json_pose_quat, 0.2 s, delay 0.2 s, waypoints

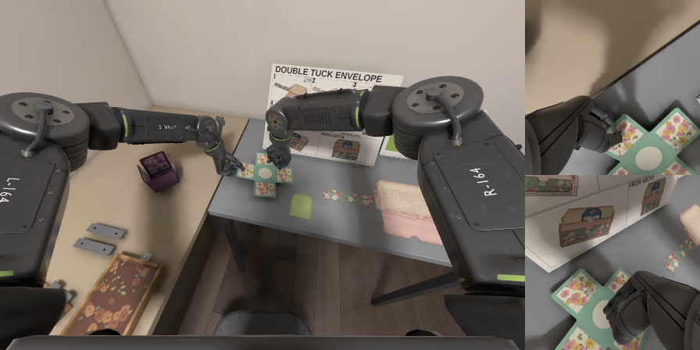R 586 -23 55, 5 60 -80, 2 -80 -60, 0, tips 18 36 68, 15 37 103, 5 36 62, -8 33 56, -19 32 50. L 575 74 32, -7 -84 -54, -6 -54 84, 0, tips 13 -34 104, 20 -44 105, 6 -43 105, -8 -36 47, -19 -35 42. Base. Head 0 50. Camera 132 1 533, 64 0 -77, 0 -100 0
{"right": {"position": [0.586, -0.023, 0.055], "rotation": [0.315, -0.949, -0.001, -0.026], "gripper": 0.000, "thumb": [0.018, 0.036, 0.068], "index": [0.015, 0.037, 0.103], "middle": [0.005, 0.036, 0.062], "ring": [-0.008, 0.033, 0.056], "little": [-0.019, 0.032, 0.050]}, "left": {"position": [0.575, 0.074, 0.032], "rotation": [0.479, 0.877, -0.043, -0.014], "gripper": 0.000, "thumb": [0.013, -0.034, 0.104], "index": [0.020, -0.044, 0.105], "middle": [0.006, -0.043, 0.105], "ring": [-0.008, -0.036, 0.047], "little": [-0.019, -0.035, 0.042]}, "base": [0.000, 0.000, 0.000], "head": [0.002, 0.874]}

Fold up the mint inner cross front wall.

{"right": {"position": [0.586, -0.003, 0.029], "rotation": [0.316, -0.948, -0.001, -0.028], "thumb": [0.018, 0.037, 0.068], "index": [0.015, 0.038, 0.103], "ring": [-0.009, 0.033, 0.056], "little": [-0.018, 0.033, 0.051]}, "left": {"position": [0.575, 0.072, 0.029], "rotation": [0.433, 0.900, -0.044, -0.013], "thumb": [0.015, -0.047, 0.099], "index": [0.018, -0.038, 0.103], "middle": [0.004, -0.037, 0.102], "ring": [-0.009, -0.036, 0.047], "little": [-0.018, -0.036, 0.043]}}
